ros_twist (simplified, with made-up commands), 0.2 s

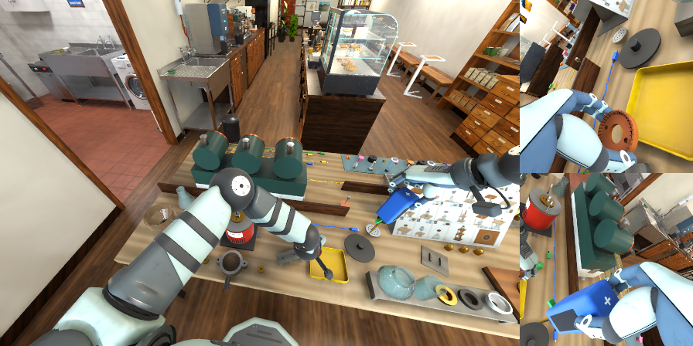R 470 -300 1201, 0 -1 -100, 70 71 0, 35, tips 20 12 104, 19 61 105, 5 58 104, -8 32 49. L 428 -141 897, 0 1 -100, -84 54 1, 52, tips 13 -6 105, 20 -70 105, 5 -71 105, -8 -36 47. Base. Head 10 45. Camera 136 12 1564, 69 13 -71, 17 -98 0

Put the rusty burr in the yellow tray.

right_twist: {linear: {x: 0.000, y: 0.000, z: 0.000}, angular: {x: 0.00, y: 0.00, z: 0.00}}
right_gripper: {position: 0.020}
right_thumb: {thumb_x: 0.000, thumb_y: 0.000, thumb_z: 0.000}
right_index: {index_x: 0.000, index_y: 0.000, index_z: 0.000}
right_middle: {middle_x: 0.000, middle_y: 0.000, middle_z: 0.000}
right_ring: {ring_x: 0.000, ring_y: 0.000, ring_z: 0.000}
left_twist: {linear: {x: -0.035, y: -0.168, z: -0.108}, angular: {x: 0.01, y: 0.04, z: -0.11}}
left_gripper: {position: 0.037}
left_thumb: {thumb_x: 0.000, thumb_y: 0.000, thumb_z: 0.000}
left_index: {index_x: 0.000, index_y: 0.000, index_z: 0.000}
left_middle: {middle_x: 0.000, middle_y: 0.000, middle_z: 0.000}
left_ring: {ring_x: 0.000, ring_y: 0.000, ring_z: 0.000}
cmd_vel: {linear: {x: 0.000, y: 0.000}, angular: {z: 0.00}}
head: {pan: 0.00, tilt: 0.00}
